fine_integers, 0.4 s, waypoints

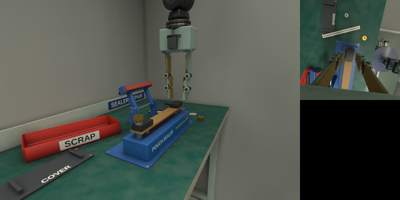R 649 -175 132, 1 -2 -100, -100 -1 -1, 48. Camera 404 424 257, 52 -82 -23, -85 -53 -3
64899,-17542,13238,22218,-22074,358,4845

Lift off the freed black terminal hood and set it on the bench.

64943,-17046,10646,22230,-22187,-15,4844
